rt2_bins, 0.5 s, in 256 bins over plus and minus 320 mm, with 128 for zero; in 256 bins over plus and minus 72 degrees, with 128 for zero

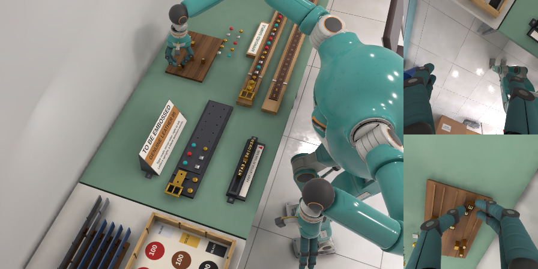R 604 -374 65, 3 -2 -100, 99 -9 4, 17, tips 0 -18 145, 12 16 146, -12 17 146. L 330 480 234, 0 0 -100, 0 -100 0, 126, tips 0 75 145, 12 -74 147, -12 -74 147. Base. Camera 634 978 1394, -5 -60 -80, -100 9 0

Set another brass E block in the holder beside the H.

0 128 128 125 128 128 128 220 128 128 128 128 128 128 128 128 128 128 128 128 128 128 128 0 128 128 128 128 128 128 128 128 128 128 128 128
